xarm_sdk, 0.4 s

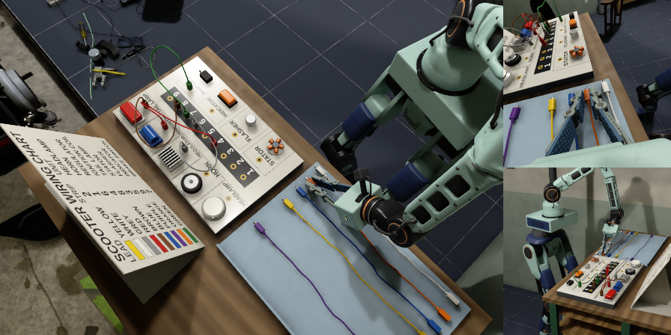R 401 42 31, 16 -75 -64, -98 -20 -1, 13. Base. Camera 729 269 945, -21 -35 -91, -87 50 1
arm.set_servo_cartesian([400.9, 41.6, 31.3, -179.4, -49.9, -78.7])
arm.set_gripper_position(82)
base.move(0.0, 0.0, 0.0)

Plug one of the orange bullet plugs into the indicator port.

arm.set_servo_cartesian([402.9, 39.4, 47.3, -176.2, -47.9, -81.6])
arm.set_gripper_position(0)
base.move(0.1, 0.0, 0.0)
